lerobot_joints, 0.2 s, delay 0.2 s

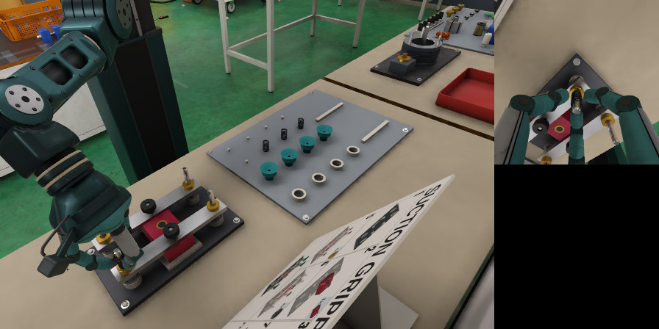R joints 53 34 56 37 -72 111, 442 -369 937, 0 0 -100, -98 -18 0, 24, tips 0 -21 153, 18 10 153, -18 10 152. Torso joints 835. Base. Camera 791 -424 1350, -53 53 -66, 74 67 -6
{"j1.pos": 52.6, "j2.pos": 33.8, "j3.pos": 55.6, "j4.pos": 36.9, "j5.pos": -72.4, "j6.pos": 111.1, "grip.pos": 16, "thumb_x.pos": 0.0, "thumb_y.pos": -20.6, "thumb_z.pos": 152.6, "index_x.pos": 17.6, "index_y.pos": 10.2, "index_z.pos": 152.8, "middle_x.pos": -17.6, "middle_y.pos": 10.1, "middle_z.pos": 152.4, "t1.pos": 835.3, "forward.pos": 0.0, "left.pos": 0.0, "turn_left.pos": 0.0}

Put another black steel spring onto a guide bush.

{"j1.pos": 52.4, "j2.pos": 32.9, "j3.pos": 64.0, "j4.pos": 35.7, "j5.pos": -78.3, "j6.pos": 115.8, "grip.pos": 16, "thumb_x.pos": 0.0, "thumb_y.pos": -20.7, "thumb_z.pos": 152.6, "index_x.pos": 17.9, "index_y.pos": 10.0, "index_z.pos": 152.8, "middle_x.pos": -17.8, "middle_y.pos": 10.0, "middle_z.pos": 152.4, "t1.pos": 835.3, "forward.pos": -0.1, "left.pos": 0.0, "turn_left.pos": 0.0}
